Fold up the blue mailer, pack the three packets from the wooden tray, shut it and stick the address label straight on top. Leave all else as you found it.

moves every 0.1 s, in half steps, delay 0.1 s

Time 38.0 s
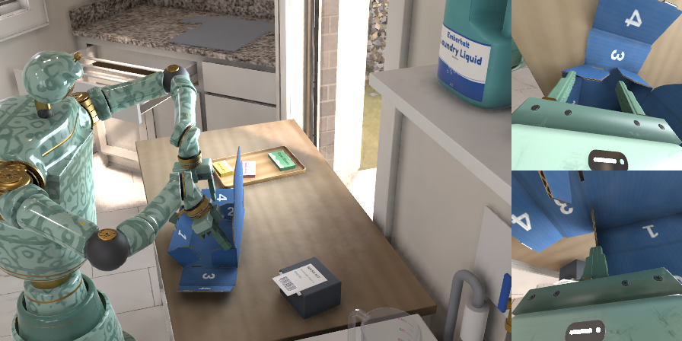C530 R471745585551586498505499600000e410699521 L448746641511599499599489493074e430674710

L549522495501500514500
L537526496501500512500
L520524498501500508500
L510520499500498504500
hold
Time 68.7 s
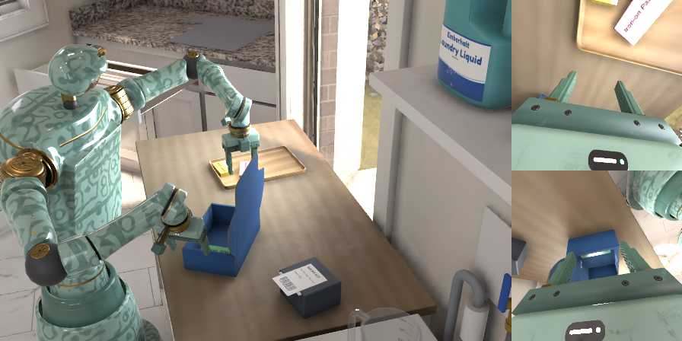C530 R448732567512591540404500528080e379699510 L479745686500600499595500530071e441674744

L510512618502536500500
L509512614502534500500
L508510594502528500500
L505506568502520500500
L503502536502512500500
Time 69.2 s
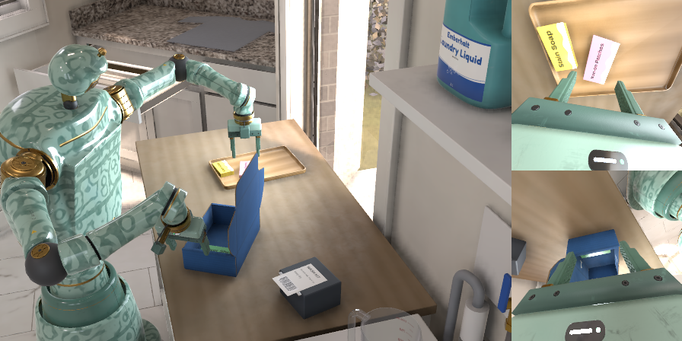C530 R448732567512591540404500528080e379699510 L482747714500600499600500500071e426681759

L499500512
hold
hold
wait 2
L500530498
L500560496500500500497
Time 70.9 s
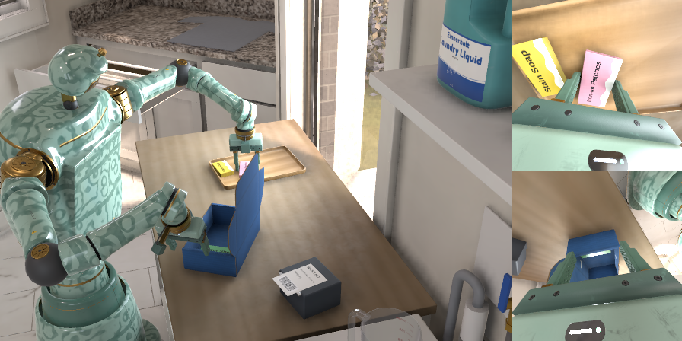C530 R448732567512591540404500528080e379698510 L482763717500600500600500497059e427686759

hold
L500498500500500500497
hold
L500494498500500500497
L498466496
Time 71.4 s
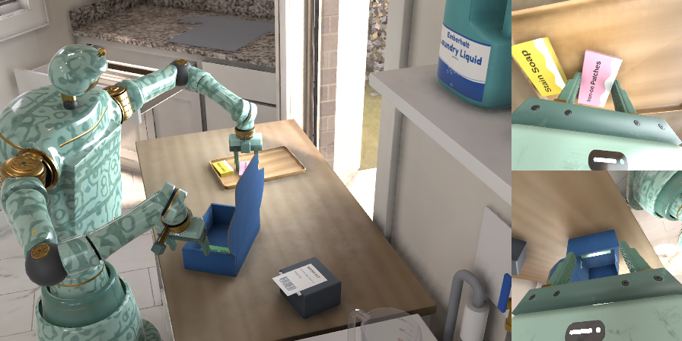C530 R448732567512591540404500528080e379698510 L482763717500600500600500497055e427686759

L497438488500498500500e496480502
L494438450500482500500e517472487
L491454408500464500500
L489468387500456502500
L488474381500454502500
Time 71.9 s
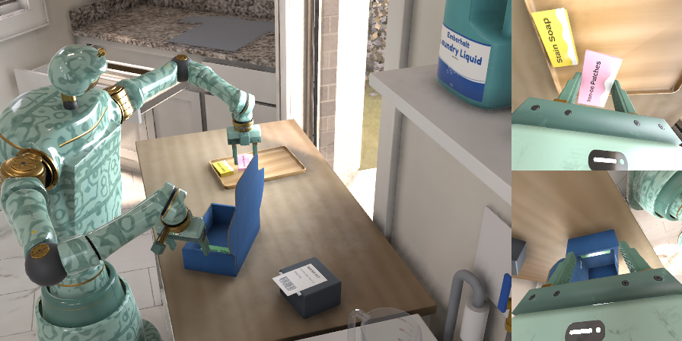C530 R448733567512591539404500528080e379699510 L481751706501600500599499511054e430681756

L488476381498454500500
L488478383498454500500
L488478381498454500500e551460416
L488478381498456500500e547458406
L488478381498456500500e540460398
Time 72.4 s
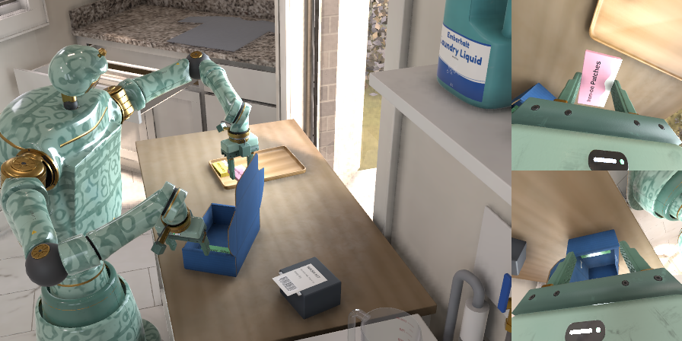C530 R448732567512591539404500528080e380699510 L478745673500600500586500552054e446671736

L486482381498454500500
L482490381498454500500
L478498381498454500500
L474504382498454500500
L475508386498456500500
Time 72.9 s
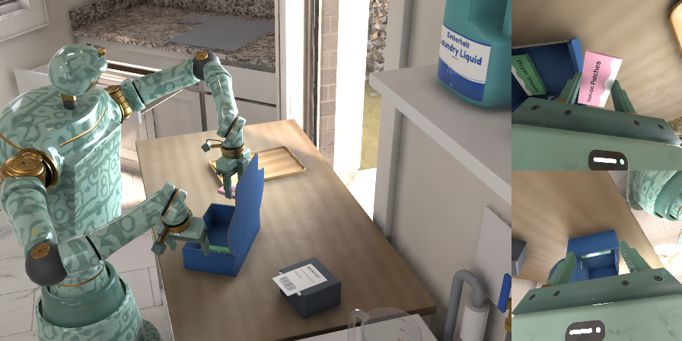C530 R448733567512591539404500528080e379698510 L473742637500600501552499585054e455662699

L478508403498464498500
L484506429498474498500
L493502462498486500500
hold
L500498500
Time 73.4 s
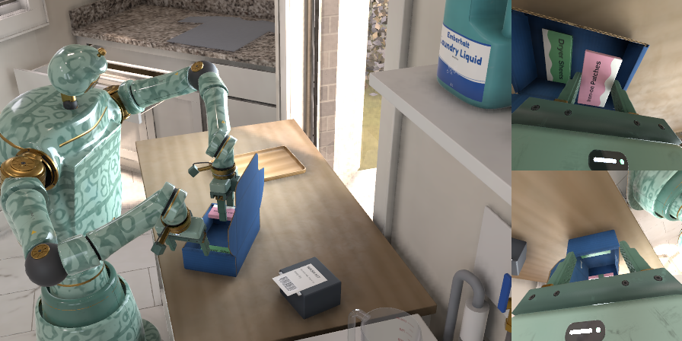C530 R448732567512591540404500528080e379698510 L468743618500600501530499595054e454662684

L500498500498500500500
L500504500
L502532502
L504562502
L504578500498500498500e509540487
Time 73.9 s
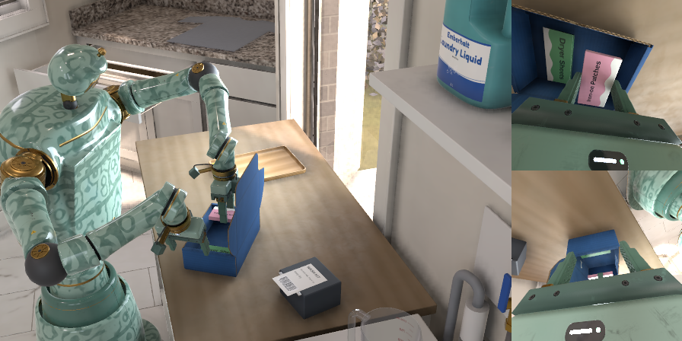C530 R448732567512591540404500528080e379698510 L468746617500600500529500596054e454664683

L502576500
L500554500
L500528500500500500511
L498510500
hold
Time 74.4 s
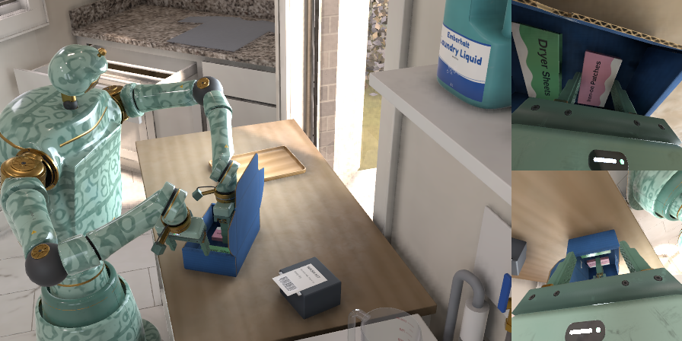C530 R448732567512591540404500528080e379698510 L469763617500600499529501596065e456673681

hold
L500494502
L500466502
L498432502
L499408516
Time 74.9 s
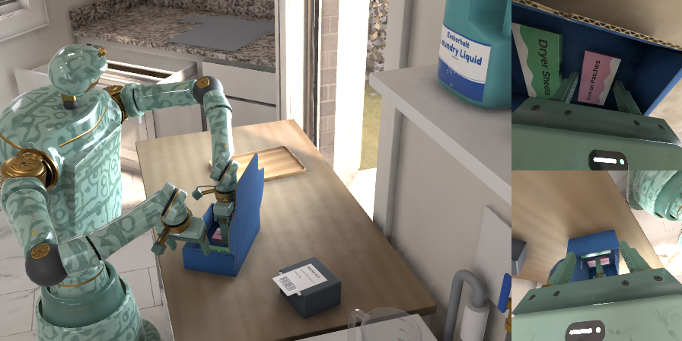C530 R448733567512591540404500528080e379698510 L469758617500600499529501596065e456669682

L503402538500498500500
L516430571500490500500
L524468600502480502536
L517492615500474502500
L506502618500474502500
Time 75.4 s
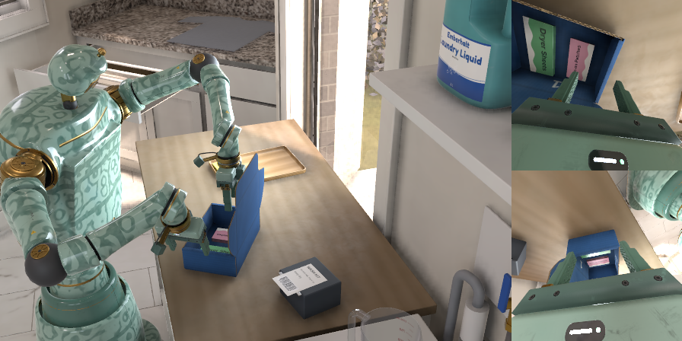C530 R448732567512591540404500528080e379699510 L472741632500600499522501598065e454659698

L492508619502476500500e481512612
L482512620502476500500e473524619
L478512620500476502500e463530617
L478512620500476502500e454546620
L478514620502474500500e443548613
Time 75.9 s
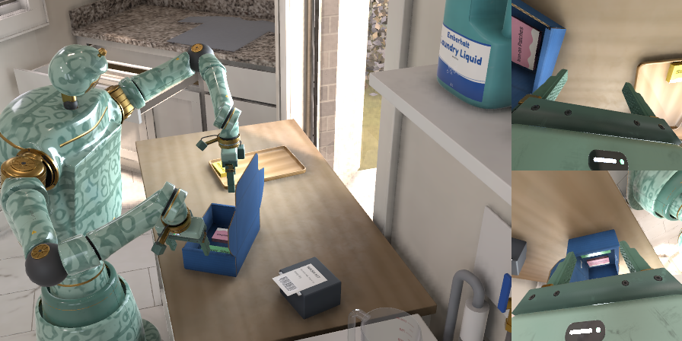C530 R448732567512591540404500528080e379698510 L470743664500600499498501600101e447662729

L477514618502474500500e432554608
L475514618502476502500e422558599
L478512620502476502500e411558589
L478512620502476502500
L477514616502476502500
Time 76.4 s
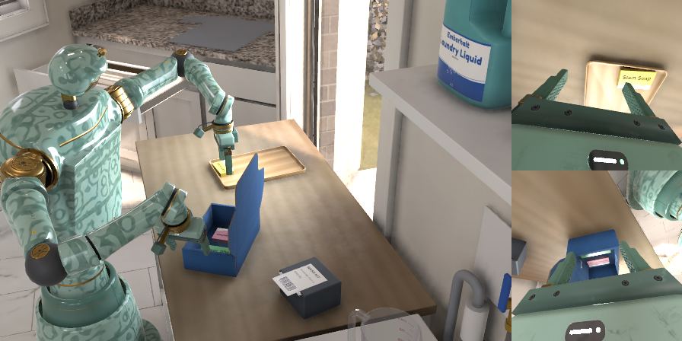C530 R448732567512591540404500528080e379699510 L464746696501600499475501597101e427678758

L480512596502480500500
L486508571502484500500
L493504541
L497502514
hold
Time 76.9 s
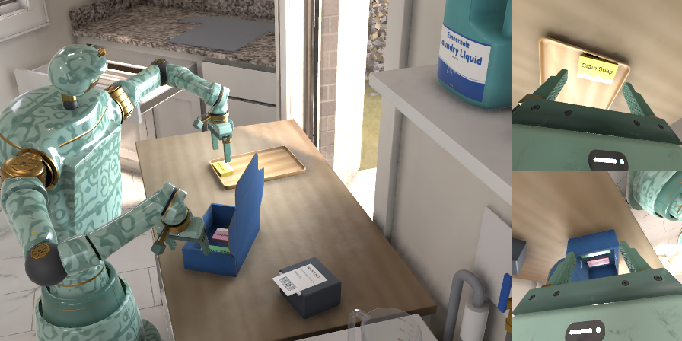C530 R448732567512591540404500528080e379699510 L460748718500600499460501592101e408689769

hold
L500528496500500500497
L501556492
L502560496
L500548500
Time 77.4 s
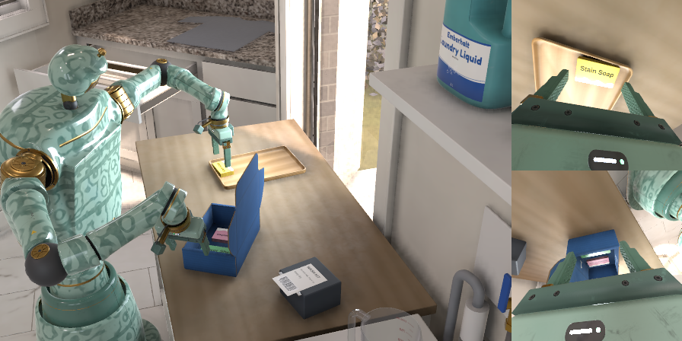C530 R448732567512591539404500528080e379699510 L460755718500600500460500592098e409688768

L498530500500500500500
L498516500500500500497
L500510500
L500506500500500500497
hold
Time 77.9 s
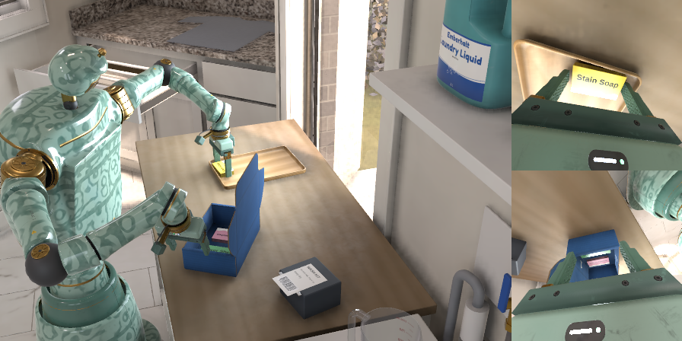C530 R448732567512591540404500528080e379699510 L460763718500600500460500592095e411688768

L498498500500500500497
hold
L500498500500500500497
L500500500
L498500500500500500497
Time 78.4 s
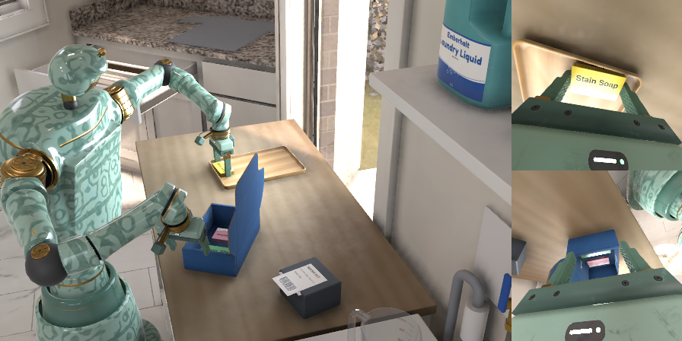C530 R448732567512591540404500528080e379699510 L460763718500600500460500592086e411688768

hold
L500494500
L500466498
L501438488
L508440453500508500500
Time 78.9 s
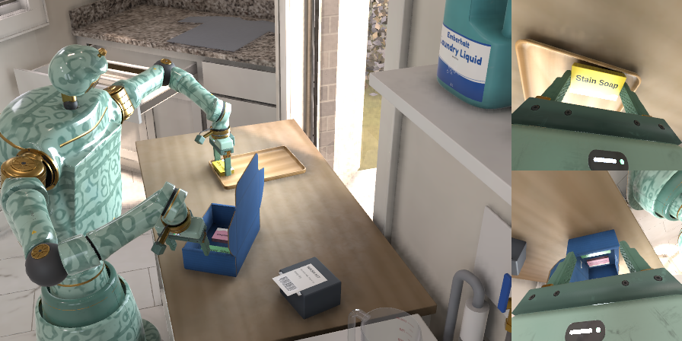C530 R448733567512591540404500528080e379699510 L460760718500600500460500592085e411688768

L519454414500516500500
L525468392500518500500
L525476388500518500500
L525478388500520500500
L525478388500520500500
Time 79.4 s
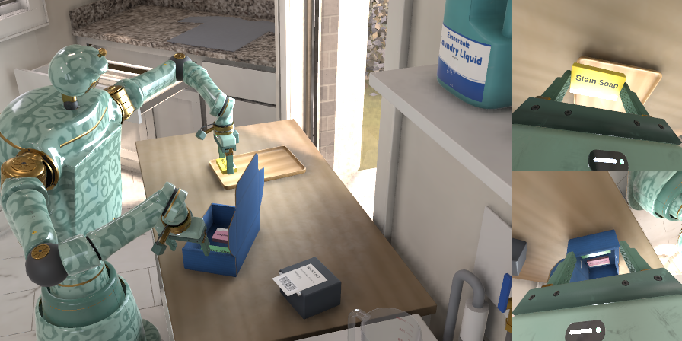C530 R448733567512591539404500528080e380699510 L466749695500600500472500596085e429679756

L525478386498520498500
L525478386498520498500
L525478386500518500500
L523478386498518500500
L511484385498520498500
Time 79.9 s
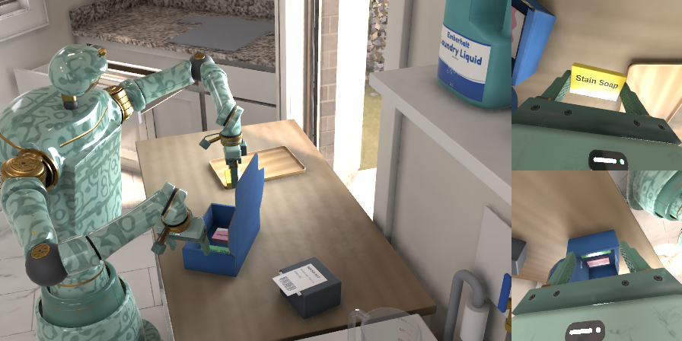C530 R448732567512591539404500528080e380699510 L473743664500600501491499600085e449672730

L497492384498520498500
L485498385498520498500
L477502386500520500500
L473504386500520500500
L471506386498518498500
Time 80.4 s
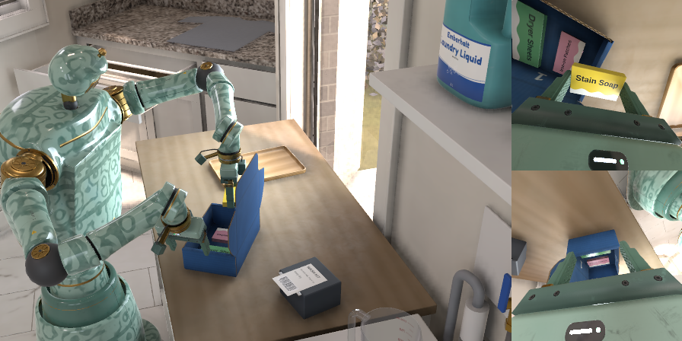C530 R448732567512591539404500528080e380699510 L471741632499600501510499600085e457670701

L471506386498518498500
L473504390498520498500
L476504408498516500500
L484502431498512500500
L491500465
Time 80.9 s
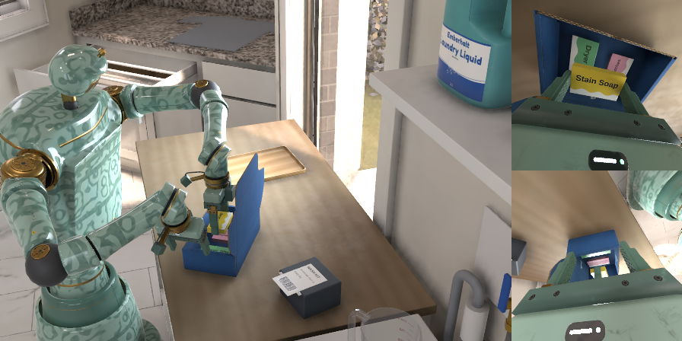C530 R448733566512591539404500528080e380699510 L463743603499600501526500596085e455674673

hold
L502498500
hold
hold
L502524500500500498500
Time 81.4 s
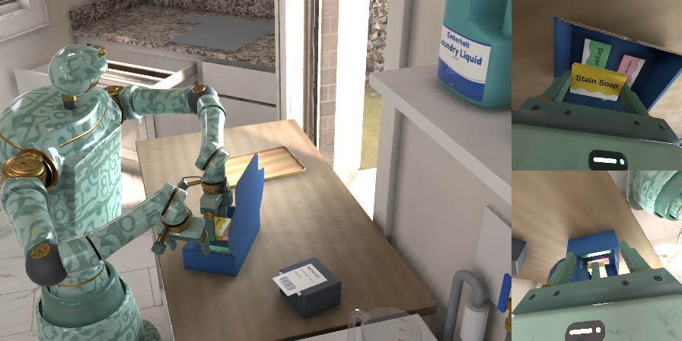C530 R448732567512591540404500528080e379699510 L462743598499600500529500596085e453675669

L502548500
L502564500
L502566500
L500550500
L500526500500500500511
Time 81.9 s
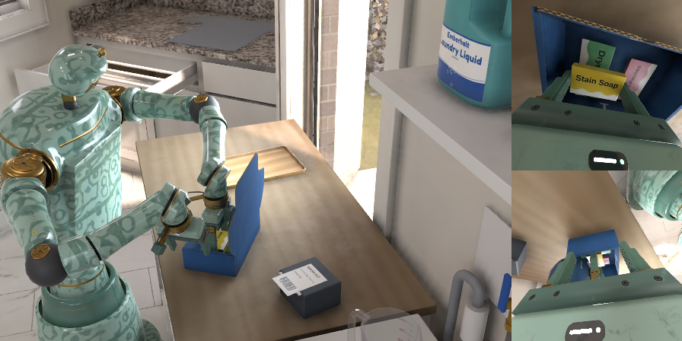C530 R448733567512591540404500528080e379699510 L463756598500600500529500596085e454683668

L500510502
hold
L498500500
L498494500
L498468500
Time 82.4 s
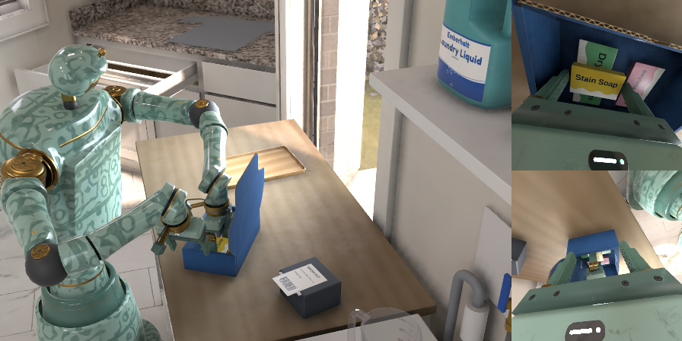C530 R448732567512591540404500528080e379699510 L463760598500600500529500596096e454686667

L498438504
L502418522500504500500
L508416546500512500500
L516444573500532500500
L526478596502550500500
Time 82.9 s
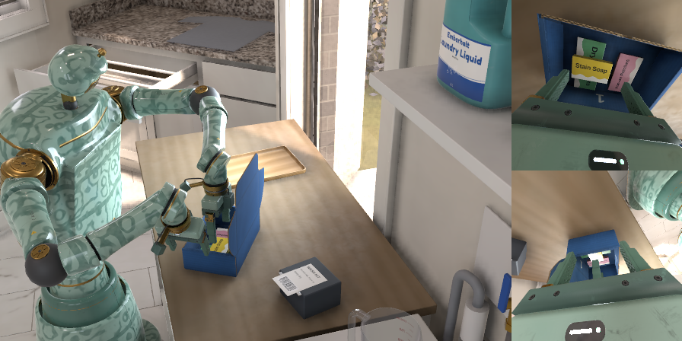C530 R448732567512591540404500528080e379699510 L464744602500600500533500594096e455675674

L531494606502558500500
L531496608502560500500
L529494608502562500500
L528488604502562502514
L528468596502562502500
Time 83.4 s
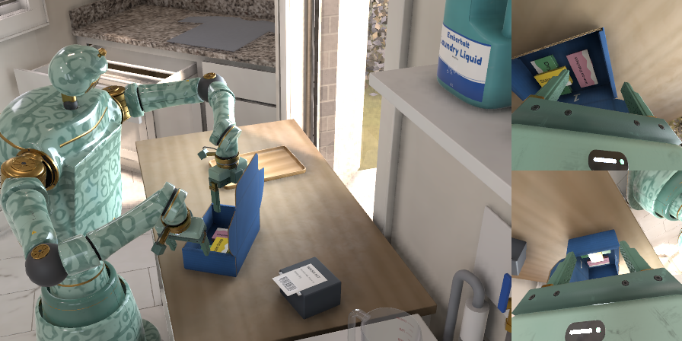C530 R448732567512591540404500528080e379699510 L472740630501600499576500564096e458678701

L529446586502562500500
L538430571502564500500
L553426554502564500500
L573432530502562500500
L583442509502560500500
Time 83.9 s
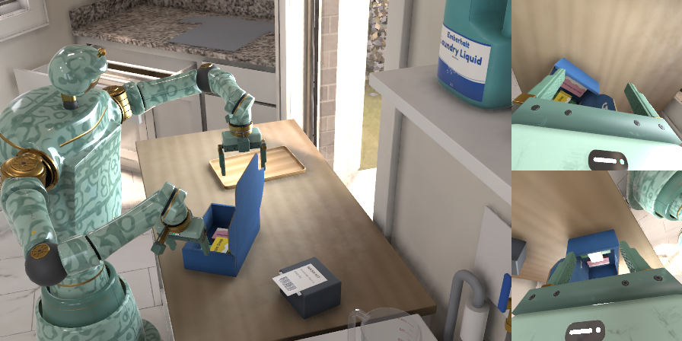C530 R448732567512591540404500528080e379699510 L482725651500600499599500510110e455676718

L574454500502550498500
L554466502502536498500
L528480502500518498500
L508494499500506498500
hold
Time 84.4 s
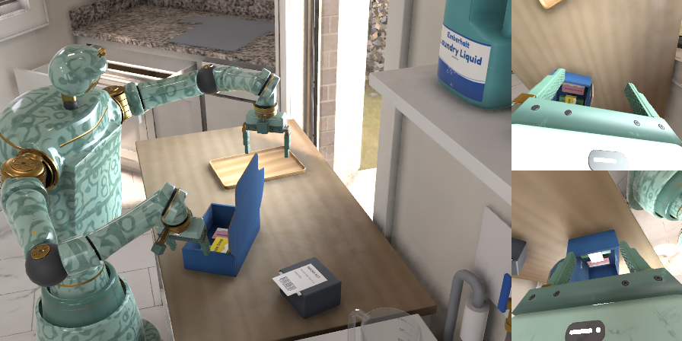C530 R448732567512591539404500528080e379699510 L499714652499600500596500471110e457674709

L500500500
hold
R500502504 L502498496
R510516519 L514498469500498504500
R521530536 L523500436502498506500
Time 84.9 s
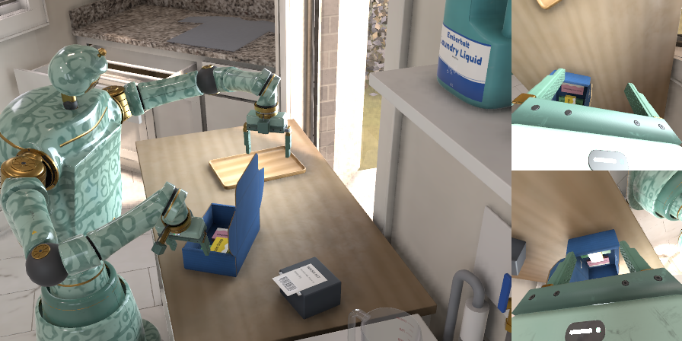C530 R449733568512591539404500528080e380699510 L500714651500600500596500471110e457674708

R530540546500502500500 L508502405502500504500
R530542548 L485502387502500502500
R517538537 L468500382
R506534524 L464500382
R501532512 L467502394
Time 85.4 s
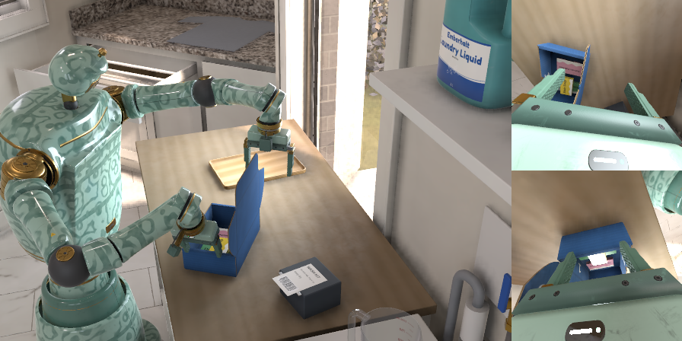C530 R455744579512591540404500529080e388705516 L498715623496600502596504471110e456673681

R500530504 L473504414
R498530500 L484514451
L495524484
L484520505
L467512513
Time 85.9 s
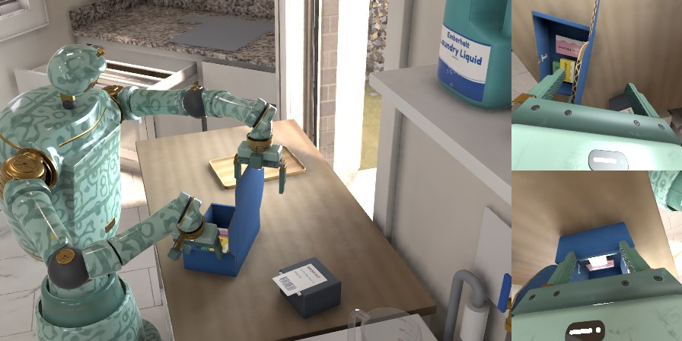C530 R455745580513590542404500529080e388707517 L492718608497600502596504471110e451674664

L461522515
L461534513
L465544513
L471556510
L487566507498500494500
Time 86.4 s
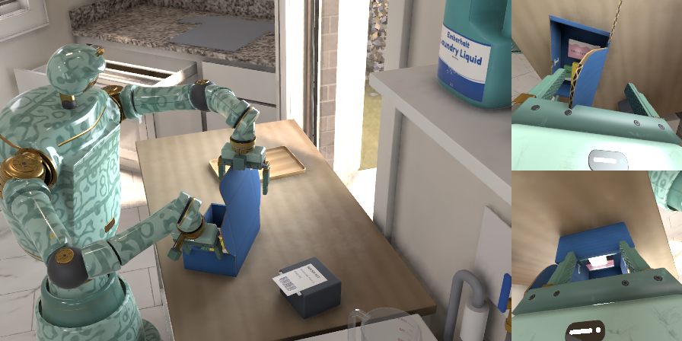C530 R455745580513590542404500529080e388707517 L481721612497600501596503471110e456675676

L502560502495500484500
L520542496489500469500
L537532491486500453500
L549520488483500443500
L547508488484502449500
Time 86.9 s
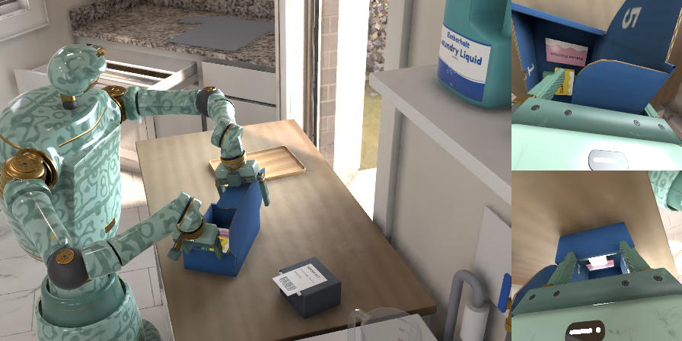C530 R455745580513590542404500529080e388707517 L485733611525597493593474473110e458684685

L506492500500502498500
R498524500 L463476513516500549500
R498500496 L459454511519500563500
R499468490494500502464 L475438514514500555500
R504422480492500505500 L497434542509500531500
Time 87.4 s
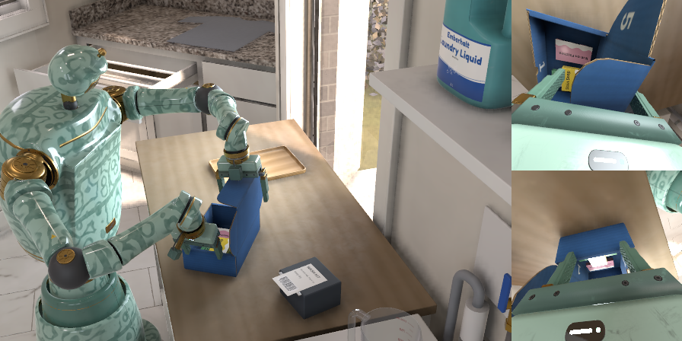C530 R455745579512591541404500529080e388707517 L482727612506600499596494471110e458680683

R510392469490500505500 L516442575501500512460
R513386465488500505500 L536470595490500505460
R521392462489500507500 L548496596478500506460
R549414460489500509500 L548508574469500511479
R575438462489500507500 L542508547467498511500
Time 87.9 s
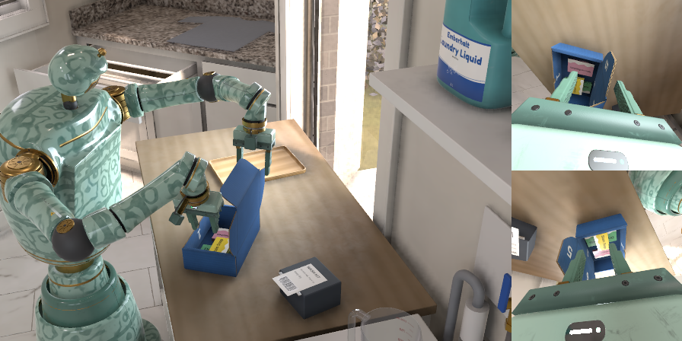C530 R460717570507595532404498529044e393688517 L490718633493599489596503471057e458676698

R578464470490500505500 L526506522478498506500
R562484477492500503500 L509502507
R533496487
L498498498500500500500
hold
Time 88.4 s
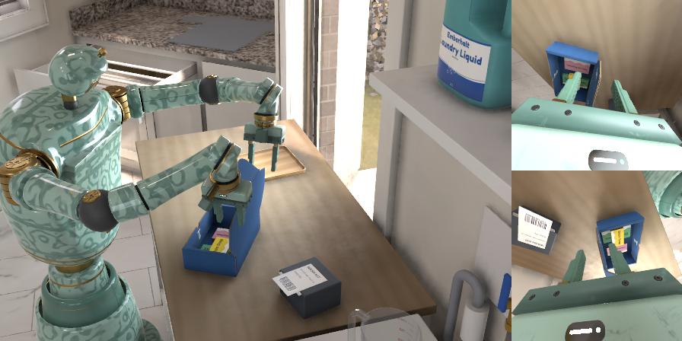C530 R475710564503597526404495529044e406679530 L495719637489597476596504471057e458682707

hold
L498500500
hold
hold
R498498500
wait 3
R500520506500500504500 L502500500500500504488
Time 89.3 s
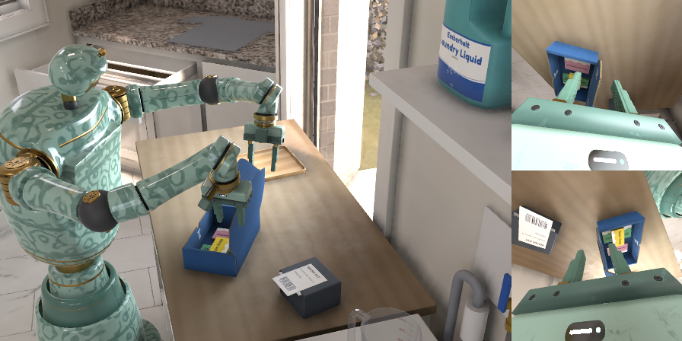C530 R475710564504597526404496529044e406679530 L495719637489597476596504471057e458682707

R503538510503500508486 L506502500503502508474
R503538510 L506504500502502506500
R501528508500500502471 L502502498500500502470
R496514504 L498502500
R494508504498502498500 L494504500500498498500
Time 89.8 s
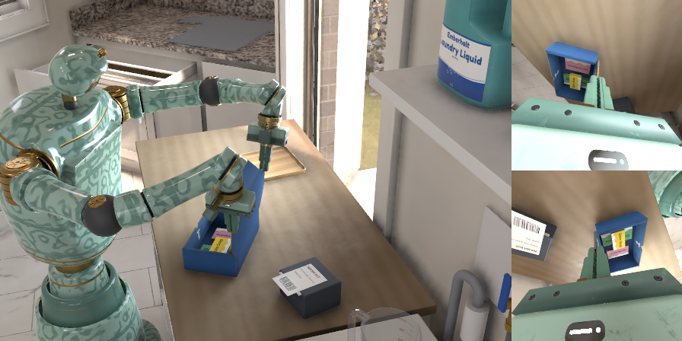C530 R476717566500596527405492529002e408683531 L496719637485596477595508471002e458682704

R485508507495516490500 L482504503497484490500
R473508512493534485500 L468504507497468482500
R467508519495554488500 L462504505497446488500
R472510522500574496500 L464506499498428498500
R476508526502586500500 L467506493498416502500
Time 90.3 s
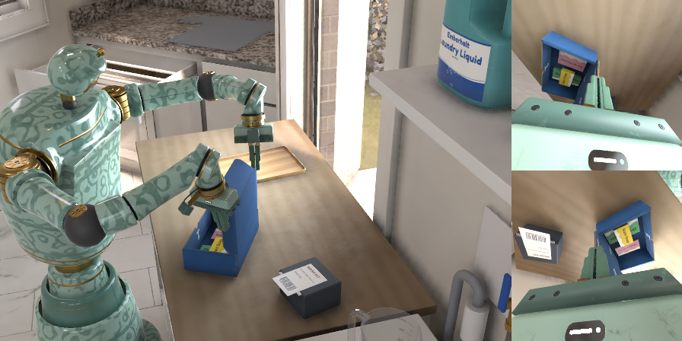C530 R469717568517596520419503558002e400683523 L489719638503596474600497503002e456682715

R480508532502590500500 L467506487498410502500
R485508535502590502500 L466504481498408504500
R489508537502588500500 L470504478496410502500
R491510537502582496500 L472508476494418498500
R489512535501574488500 L472510480491426491500
